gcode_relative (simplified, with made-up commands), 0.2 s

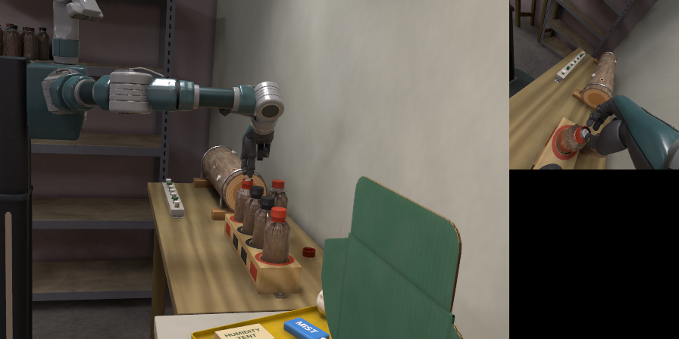R 546 -382 192, 0 0 -100, 6 100 0, 10, tips 15 34 125, 24 59 125, 7 60 125, -10 40 66, -21 39 59. Base. Camera 201 -1799 489, 24 95 -20, 97 -23 7

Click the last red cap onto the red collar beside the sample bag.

G91 G1 X-0.2 Y-0.5 Z-2.0 A0.0 B0.0 C0.0 S6.1
M100 (thumb) 0.0 1.4 -0.4
M100 (index) 0.1 -1.6 0.2
M100 (middle) 0.0 -1.7 0.2
